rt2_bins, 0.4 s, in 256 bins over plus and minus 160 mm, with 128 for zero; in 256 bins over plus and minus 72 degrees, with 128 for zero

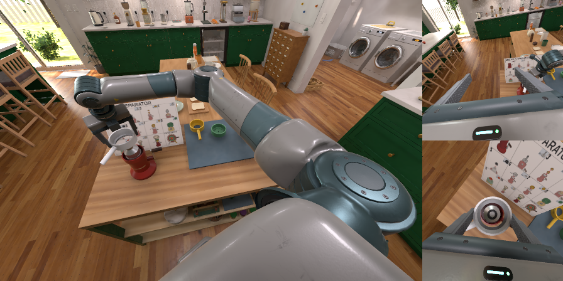R 684 22 267, 30 3 -95, 10 -100 -1, 101. L 562 323 616, 85 -23 -47, -28 -96 -3, 128. Base. Head -36 48. Camera 120 -44 720, 54 -39 -75, -59 -81 0

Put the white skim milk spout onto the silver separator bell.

0 128 128 100 128 128 128 73 128 128 128 128 128 128 0 128 128 128 128 128
